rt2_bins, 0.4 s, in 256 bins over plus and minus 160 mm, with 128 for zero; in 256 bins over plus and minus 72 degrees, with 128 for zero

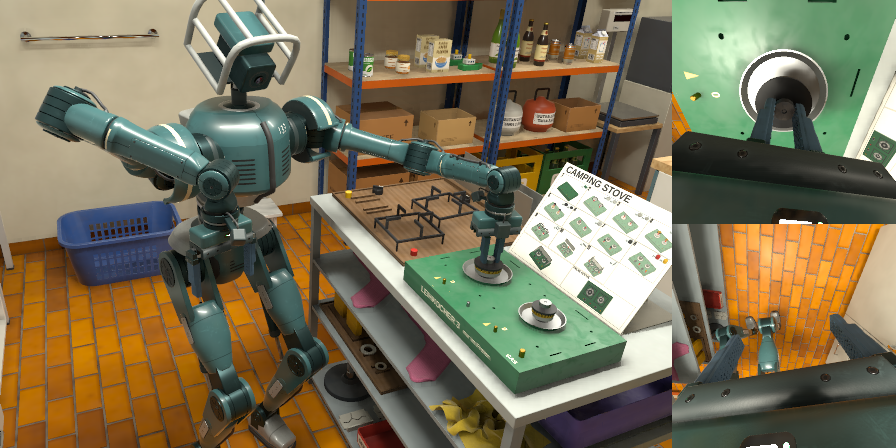R 389 -304 1036, 0 0 -100, 0 -100 0, 110. L 590 346 932, 0 1 -100, 55 84 1, 23. Base. Camera 1228 -849 1662, -63 63 -45, 69 72 4

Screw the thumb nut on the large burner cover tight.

0 128 128 128 128 128 128 0 128 128 128 128 128 60 255 128 128 128
